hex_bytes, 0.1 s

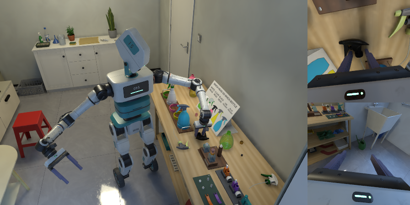R -491 1091 833, 73 55 -40, -48 0 -87, 99. L 341 1221 1305, -6 97 25, -98 0 -21, 50. Base. Camera 1239, -1 57 82, 100 2 0

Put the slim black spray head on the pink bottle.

800800800800800800399800800800800800800A64800800800
